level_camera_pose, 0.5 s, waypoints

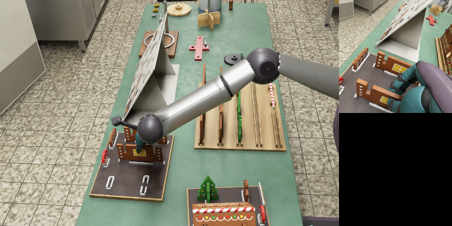R -156 967 976, -31 95 5, 17 1 99, 3, tips 14 36 124, 23 54 126, 6 55 125, -10 42 56, -22 42 51. Base. Camera 1058, -4 64 76, 100 6 0
R461742494469595505517501599003t500500500i500500500m500500500r500500500l500500500 B500500500

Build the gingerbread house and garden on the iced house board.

R461746494469595505517501599000t502513496i498491496m500495497r500501500l501499500
